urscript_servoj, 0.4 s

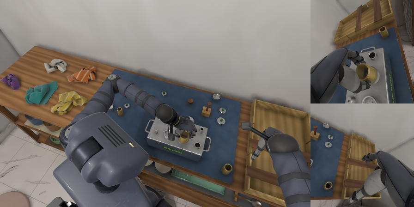R joints -14 127 26 113 101 -53 43, 508 -309 360, 0 0 -100, 100 0 0, 96, tips 15 -12 123, 24 105 124, 6 106 125, -10 40 69, -21 38 66. L joints 82 28 -83 121 58 -71 50, 441 -30 184, 0 -1 -100, -71 71 0, 41, tips 15 -18 124, 24 -73 125, 6 -74 125, -10 -42 56, -22 -42 51. Torso joints 706. Base. Camera 33 -200 1029, 44 39 -81, 65 -76 -1
servoj([-0.2486, 2.2226, 0.4473, 1.9717, 1.7714, -0.9304, 0.7584]) # right
rq_move(0) # right
set_thumb([0.015, -0.012, 0.123]) # right
set_index([0.024, 0.105, 0.124]) # right
set_middle([0.006, 0.106, 0.125]) # right
set_ring([-0.010, 0.040, 0.069]) # right
set_little([-0.021, 0.038, 0.066]) # right
servoj([1.4259, 0.4942, -1.4449, 2.1054, 1.0114, -1.2398, 0.8694]) # left
rq_move(146) # left
set_thumb([0.015, -0.018, 0.124]) # left
set_index([0.024, -0.073, 0.125]) # left
set_middle([0.006, -0.074, 0.125]) # left
set_ring([-0.010, -0.042, 0.056]) # left
set_little([-0.022, -0.042, 0.051]) # left
set_torso([0.706])
set_base([0.000, 0.000, 0.0000])

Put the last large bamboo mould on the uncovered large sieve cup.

set_index([0.024, 0.106, 0.124]) # right
set_middle([0.005, 0.106, 0.125]) # right
set_ring([-0.010, 0.040, 0.066]) # right
set_little([-0.021, 0.038, 0.060]) # right
servoj([1.4270, 0.4934, -1.4441, 2.1043, 1.0143, -1.2410, 0.8687]) # left
rq_move(141) # left
set_thumb([0.015, -0.015, 0.124]) # left
set_index([0.024, -0.075, 0.125]) # left
set_middle([0.006, -0.076, 0.125]) # left
set_base([0.000, 0.000, -0.0001])
